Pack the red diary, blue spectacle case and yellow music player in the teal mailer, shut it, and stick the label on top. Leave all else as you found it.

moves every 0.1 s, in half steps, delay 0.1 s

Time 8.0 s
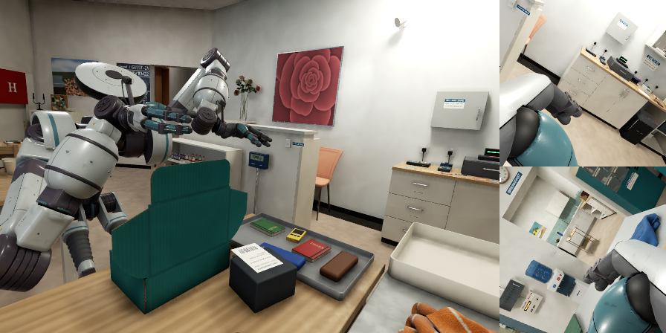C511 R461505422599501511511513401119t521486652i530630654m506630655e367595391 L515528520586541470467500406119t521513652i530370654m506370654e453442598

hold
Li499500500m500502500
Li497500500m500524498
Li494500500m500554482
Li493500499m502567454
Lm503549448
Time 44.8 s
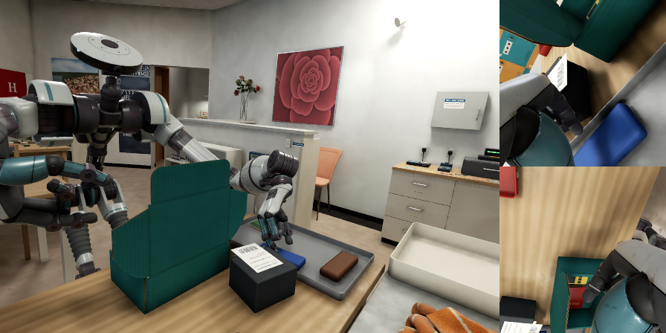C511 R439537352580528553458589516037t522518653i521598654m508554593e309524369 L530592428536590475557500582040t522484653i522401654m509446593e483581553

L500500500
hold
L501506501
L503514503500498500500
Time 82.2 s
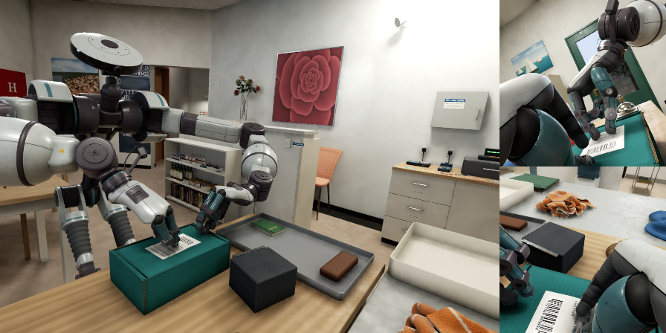C511 R457578402528591532575501434000t518543652i524573655m509554593e312520369 L474578420454571446528569567002t522457653i524424655m508446593e505527571

R529508536t504498501 Lt499505501
R529506536 Lt499506501
R529506533t503498501 L500508497t499507501
R528506532i500499500 Lt498508502
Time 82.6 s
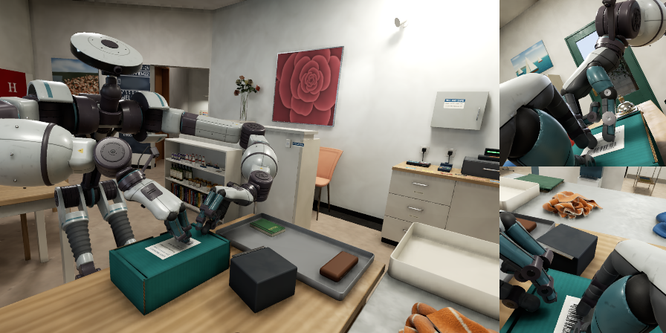C511 R463579408528591532575500434001t521542653i524573655m509554593e319522369 L474578420454571446528569567001t522456652i524424655m508446593e505527571

R520506525t500503499i500496499m500500498 Lt498508502
Rt500507498i501493498m500499496 Lt498509502
R504506504t500507498 Lt498510502
Rm500500496 Lt497510502
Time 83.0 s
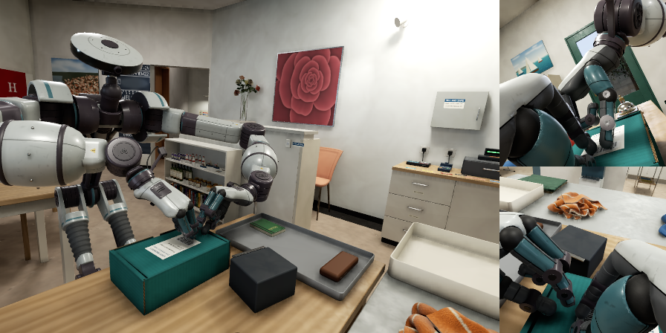C511 R465579411528591532575500433000t523547652i525567653m509554590e322523369 L474578420454571446528569567001t522457652i524424655m508446593e505527571

Rm500500496 Lt497511502
R501500499t498495502i499506502m500501504 L500506500t497511502
R498486496t498494502 L502492504t497512502
R491470492t498493503 L503476511
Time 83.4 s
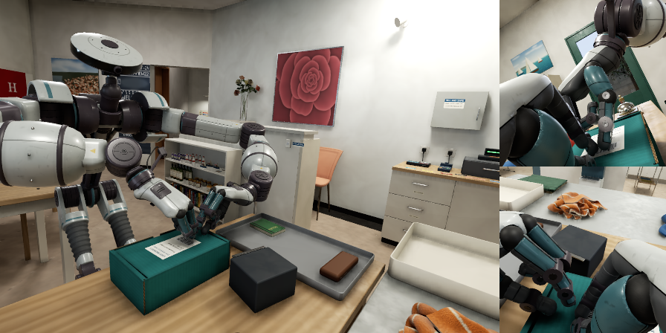C511 R465579411528591532575500433000t522546652i525569654m509554590e322523369 L474578420454571446528569567002t522458652i524424655m508446593e505527571

R473458480t499497501e465472497 L504458528t498511502
R453456472t500499500i500502500e445468497 L500446547i500498500
R437458462t500497499i499505500 L497444564t501500499i499494500
R431464459t501494499i499508500 L496444571t502500499i499491500
